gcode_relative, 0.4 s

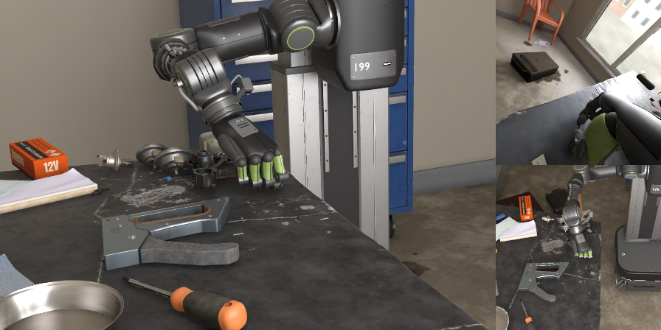R 466 -365 0, -3 8 -100, 93 37 0, 4, tips 18 35 97, 22 61 96, 7 49 65, -12 46 59, -25 44 54. Camera 1653 -757 429, -91 28 -30, 31 95 -5

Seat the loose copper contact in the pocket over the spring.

G91 G1 X-0.1 Y0.4 Z10.3 A0.0 B0.0 C0.0 S0.0
